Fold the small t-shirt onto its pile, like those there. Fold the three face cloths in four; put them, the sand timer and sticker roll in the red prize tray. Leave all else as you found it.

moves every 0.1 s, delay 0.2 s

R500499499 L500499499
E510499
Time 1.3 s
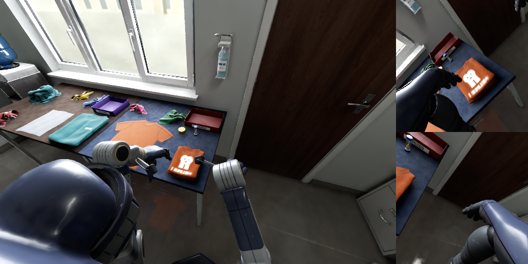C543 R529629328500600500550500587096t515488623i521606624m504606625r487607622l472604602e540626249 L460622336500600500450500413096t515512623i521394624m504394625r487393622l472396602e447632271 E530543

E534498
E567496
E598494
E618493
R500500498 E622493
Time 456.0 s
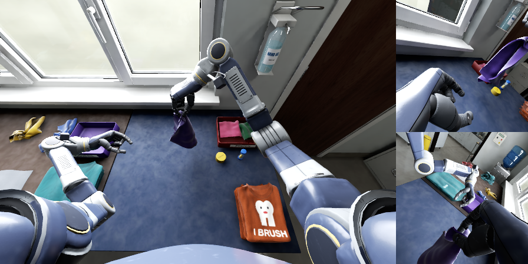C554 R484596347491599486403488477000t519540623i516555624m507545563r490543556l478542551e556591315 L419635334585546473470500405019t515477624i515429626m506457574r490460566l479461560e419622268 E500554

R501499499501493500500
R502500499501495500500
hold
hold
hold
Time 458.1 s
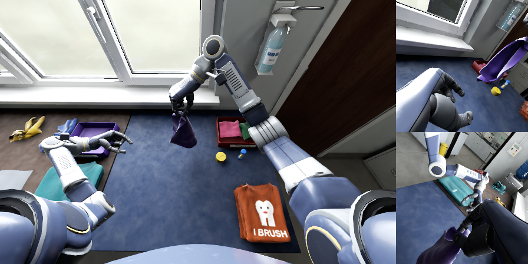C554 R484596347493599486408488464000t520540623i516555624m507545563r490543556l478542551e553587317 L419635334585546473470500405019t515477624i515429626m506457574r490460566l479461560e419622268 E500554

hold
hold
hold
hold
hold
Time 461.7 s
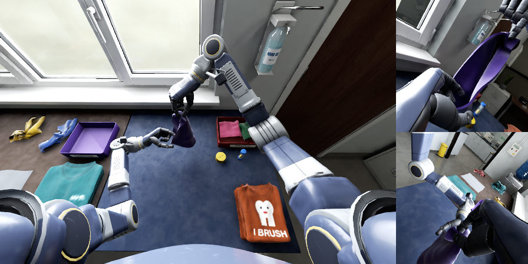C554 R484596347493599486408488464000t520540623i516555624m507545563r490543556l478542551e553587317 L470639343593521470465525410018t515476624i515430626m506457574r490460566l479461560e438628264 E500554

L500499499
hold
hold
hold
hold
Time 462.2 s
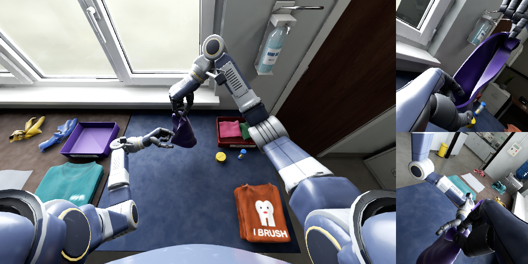C554 R484596347493599486408488464000t520540623i516555624m507545563r490543556l478542551e553587317 L470639343593521470465525410018t515476624i515430626m506457574r490460566l479461560e438628264 E500554

hold
hold
hold
hold
hold
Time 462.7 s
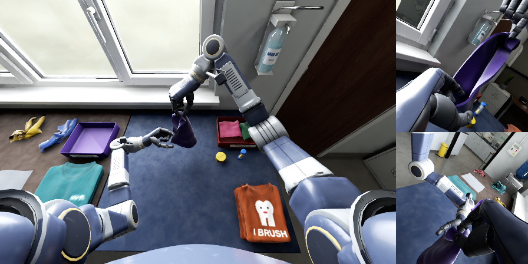C554 R484596347493599486408488464000t520540623i516555624m507545563r490543556l478542551e553587317 L470639343593521470465525410018t515476624i515430626m506457574r490460566l479461560e438628264 E500554

hold
hold
hold
hold
hold
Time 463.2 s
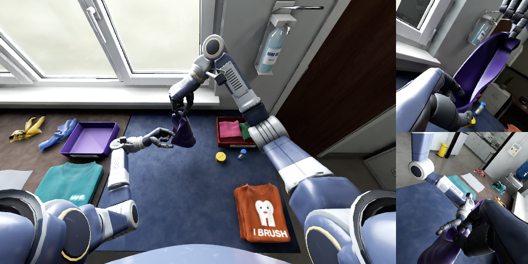C554 R484596347493599486408488464000t520540623i516555624m507545563r490543556l478542551e553587317 L470639343593521470465525410018t515476624i515430626m506457574r490460566l479461560e438628264 E500554

hold
hold
hold
hold
hold
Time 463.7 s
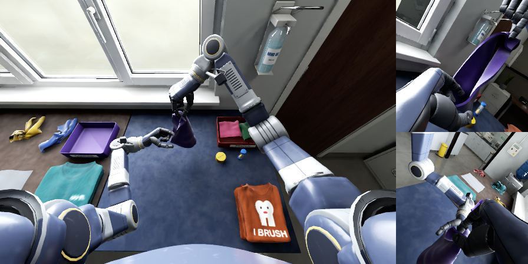C554 R484596347493599486408488464000t520540623i516555624m507545563r490543556l478542551e553587317 L470639343593521470465525410018t515476624i515430626m506457574r490460566l479461560e438628264 E500554

hold
hold
hold
Li500503499
L501500498t500496500i500507499
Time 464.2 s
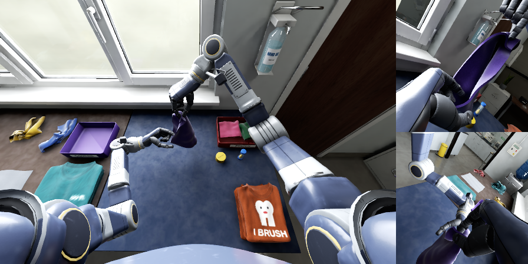C554 R484596347493599486408488464000t520540623i516555624m507545563r490543556l478542551e553587317 L470639343593521470465525410018t515476624i515430626m506457574r490460566l479461560e438628264 E500554

L502500498500501500500
Lt500496500
Lt500496500i501504500
Lt500496500
Lt499496500i500504500
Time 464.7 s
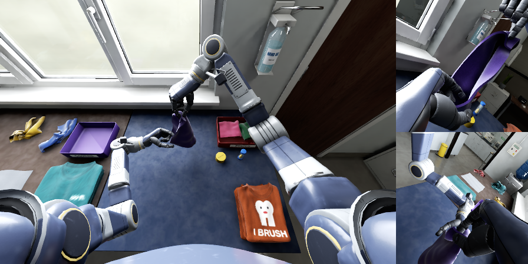C554 R484596347493599486408488464000t520540623i516555624m507545563r490543556l478542551e553587317 L470639343593521469464525410011t515472624i515436625m506457574r490460566l479461560e438628264 E500554

Lt500496500i500504500
Lt500496500i500504500
Lt500496500i500504500
Lt500496500i500504500
Lt500496500i501504500
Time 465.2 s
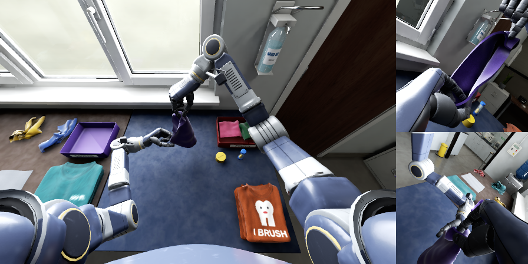C554 R484596347493599486408488464000t520540623i516555624m507545563r490543556l478542551e553587317 L470639343593521469464525410003t515467624i516441625m506457574r490460566l479461560e438628264 E500554

Lt500496500i501504500
Lt500496500i501504500
Lt500495500i501505500
Lt500494500i501506499
Lt500492499i501507498
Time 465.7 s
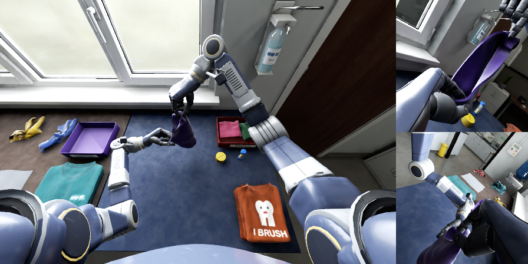C554 R484596347493599486408488464000t520540623i516555624m507545563r490543556l478542551e553587317 L470639343593521469464525410000t515463625i517446626m506457574r490460566l479461560e438628264 E500554

Lt500493499i500504499
Lt502479492i503520492m500500499r500500498l500500499
Lt504465482i507536481m500500497r500500497l500500497
Lt507455471i511546469
Lt507455472m500500497r500500497
